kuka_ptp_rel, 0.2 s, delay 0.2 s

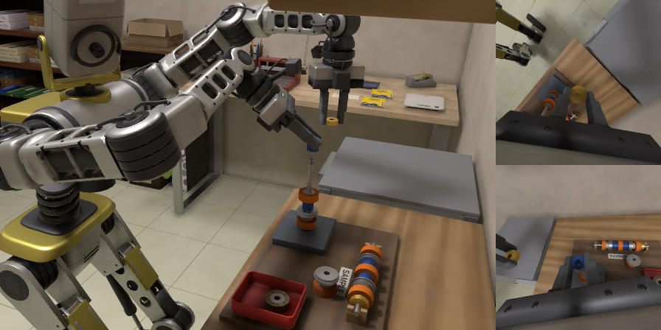R joints 106 12 -81 96 -121 85 72, 524 48 234, 75 16 -64, 21 -98 0, 22. L joints 131 20 -129 58 -47 94 142, 537 198 234, 0 0 -100, 90 44 0, 29. Torso joints 337. Base. Camera 648 -786 554, -27 87 -41, 95 31 2

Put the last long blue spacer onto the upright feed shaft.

R: PTP_REL {A1 -0.54, A2 0.03, A3 -0.45, A4 0.44, A5 -0.64, A6 -0.23, A7 0.55}
R: GRIP(0.0)
L: GRIP(0.1)
